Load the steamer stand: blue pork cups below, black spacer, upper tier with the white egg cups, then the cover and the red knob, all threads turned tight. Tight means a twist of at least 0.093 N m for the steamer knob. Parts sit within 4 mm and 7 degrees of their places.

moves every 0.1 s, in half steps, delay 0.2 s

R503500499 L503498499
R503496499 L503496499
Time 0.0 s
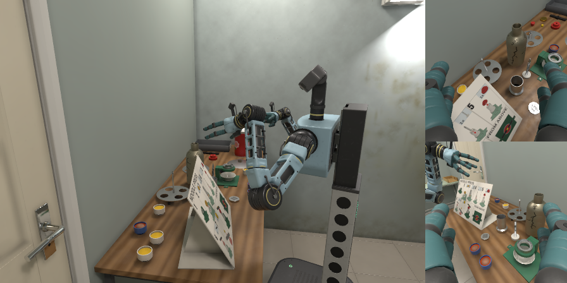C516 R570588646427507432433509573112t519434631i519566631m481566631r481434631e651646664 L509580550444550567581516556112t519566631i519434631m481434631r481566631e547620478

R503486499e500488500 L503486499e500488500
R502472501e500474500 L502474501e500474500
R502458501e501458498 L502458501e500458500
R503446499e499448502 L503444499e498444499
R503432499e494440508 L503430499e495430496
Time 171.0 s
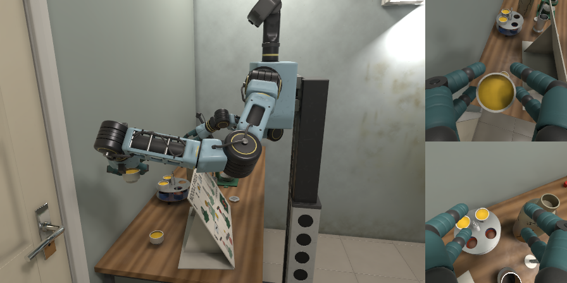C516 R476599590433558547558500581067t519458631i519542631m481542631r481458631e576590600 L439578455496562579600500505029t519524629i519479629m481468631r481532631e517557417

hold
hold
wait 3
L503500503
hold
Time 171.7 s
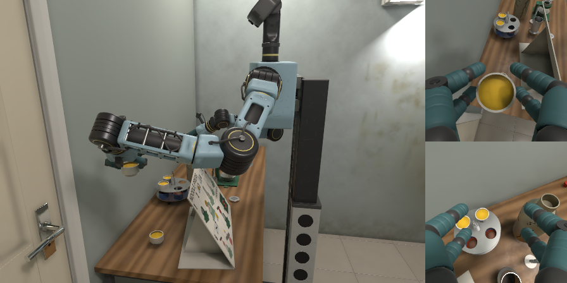C516 R476599590433558547558500581067t519458631i519542631m481542631r481458631e576590600 L439576455497561579600500504029t519524629i519479629m481468631r481532631e516557417

hold
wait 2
B500497500
B500491500
B500484500
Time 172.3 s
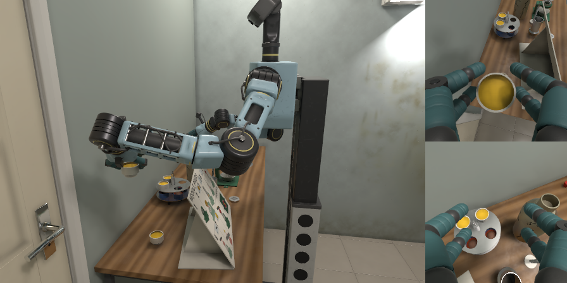C516 R476599590433558547558500581067t519458631i519542631m481542631r481458631e576590600 L439576455497561579600500504029t519524629i519479629m481468631r481532631e516557417

B500477500
B500471500
B500465500
B500459500
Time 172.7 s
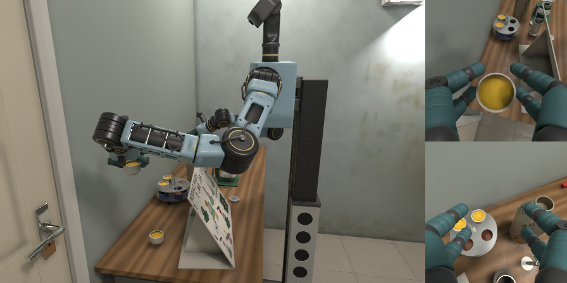C516 R477599597433558547558500581067t519458631i519542631m481542631r481458631e578590609 L440576462497561579600500504029t519524629i519479629m481468631r481532631e518557426

L502498501 B500453500
B499448500
B499443500
B500439500
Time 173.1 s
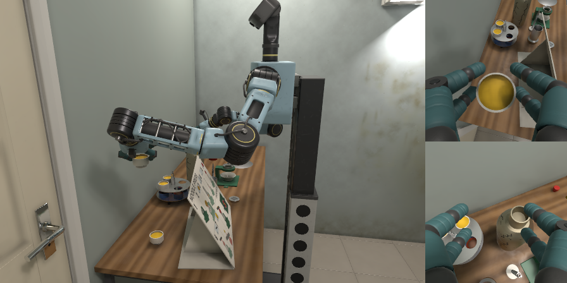C516 R480599614433558547558500581067t519458631i519542631m481542631r481458631e581590627 L443576479497561579600500504029t519524629i519479629m481468631r481532631e521557444

B500435500
B500431500
B500428500
B500425500
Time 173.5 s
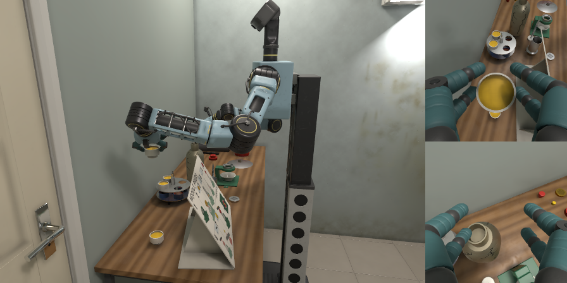C516 R485599639433558547558500581067t519458631i519542631m481542631r481458631e586590653 L448576504497561579600500504029t519524629i519479629m481468631r481532631e526557470

B499424499
B499422499
B500422500
B500422500
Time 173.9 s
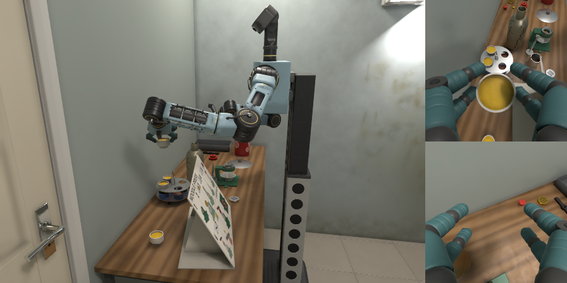C516 R491599669433558547558500581067t519458631i519542631m481542631r481458631e592590683 L454576534497561579600500504029t519524629i519479629m481468631r481532631e532557500

B500423500
B499423500
B500425500
B500427500
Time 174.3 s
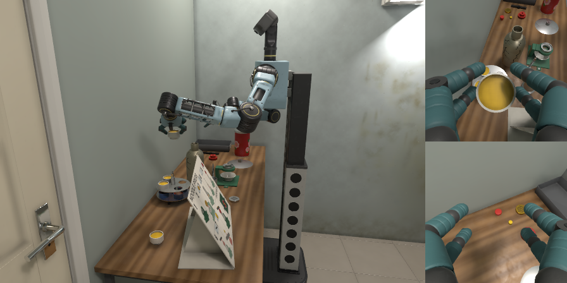C516 R497599701433558547558500581067t519458631i519542631m481542631r481458631e598590714 L460576565497561579600500504029t519524629i519479629m481468631r481532631e538557531

B500430500
B499433500
B499437500
B500442500
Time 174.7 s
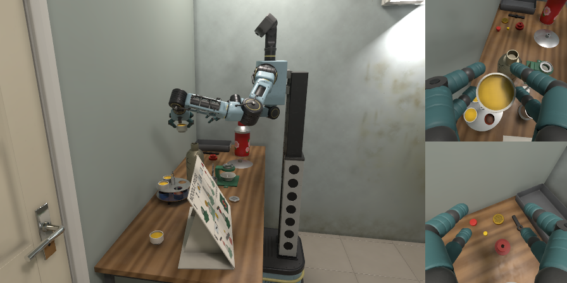C516 R503599730433558547558500581067t519458631i519542631m481542631r481458631e604590743 L466576595497561579600500504029t519524629i519479629m481468631r481532631e544557560

B500446500
B500452500
B500457500
B500463500
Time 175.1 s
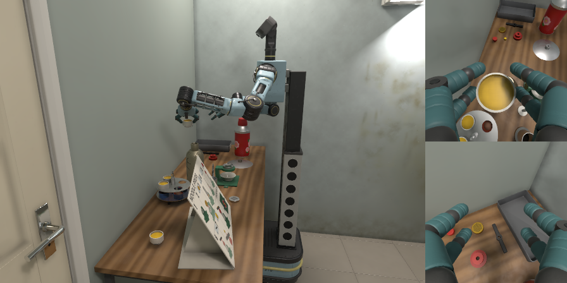C516 R508599753433558547558500581067t519458631i519542631m481542631r481458631e608590765 L471576618497561579600500504029t519524629i519479629m481468631r481532631e548557582

B500469500
B500475500
B500482500
B500488500
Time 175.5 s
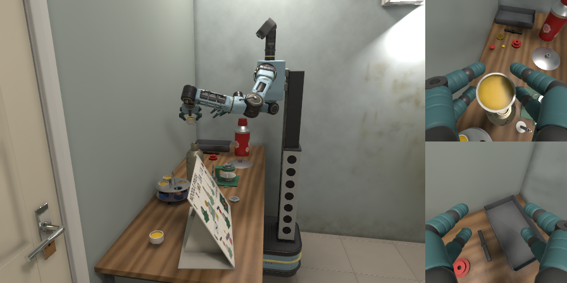C516 R510599767433558547558500581067t519458631i519542631m481542631r481458631e611590778 L473576632497561579600501504029t519524629i519479629m481468631r481532631e550557595

hold
hold
hold
hold
